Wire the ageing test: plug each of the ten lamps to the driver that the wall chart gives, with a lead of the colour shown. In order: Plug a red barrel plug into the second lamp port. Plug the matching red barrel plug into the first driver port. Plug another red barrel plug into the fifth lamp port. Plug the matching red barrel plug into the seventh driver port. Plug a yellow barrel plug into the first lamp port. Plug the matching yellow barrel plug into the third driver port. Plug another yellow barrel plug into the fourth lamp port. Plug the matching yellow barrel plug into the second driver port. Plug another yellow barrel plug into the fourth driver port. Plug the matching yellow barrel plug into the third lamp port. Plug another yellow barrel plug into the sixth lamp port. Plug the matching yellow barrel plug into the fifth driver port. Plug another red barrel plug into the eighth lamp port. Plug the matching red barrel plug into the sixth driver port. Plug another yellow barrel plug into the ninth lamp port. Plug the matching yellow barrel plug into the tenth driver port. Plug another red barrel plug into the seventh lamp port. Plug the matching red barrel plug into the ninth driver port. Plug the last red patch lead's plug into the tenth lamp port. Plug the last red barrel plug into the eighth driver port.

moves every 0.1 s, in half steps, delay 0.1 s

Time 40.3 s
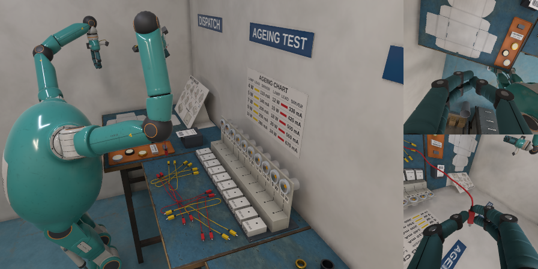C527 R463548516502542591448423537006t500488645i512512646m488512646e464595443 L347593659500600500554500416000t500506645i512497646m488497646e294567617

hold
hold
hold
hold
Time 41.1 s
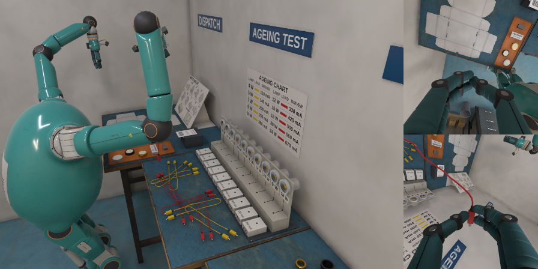C527 R463548516502542591448423537006t500488645i512512646m488512646e464595443 L347593659500600500554500416000t500506645i512497646m488497646e294567617

hold
hold
hold
hold
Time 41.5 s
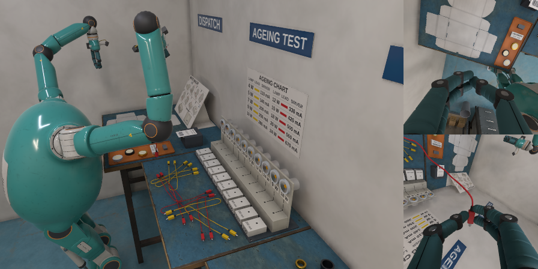C527 R463548516502542591448423537006t500488645i512512646m488512646e464595443 L347593659500600500554500416000t500506645i512497646m488497646e294567617

hold
hold
hold
hold
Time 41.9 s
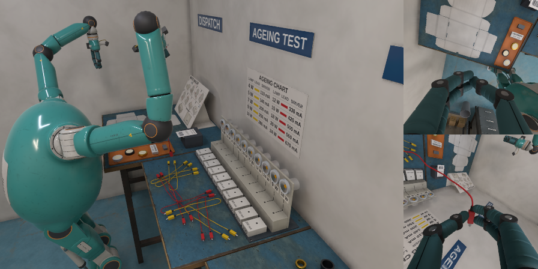C527 R463548516502542591448423537006t500488645i512512646m488512646e464595443 L347593659500600500554500416000t500506645i512497646m488497646e294567617

hold
hold
hold
hold
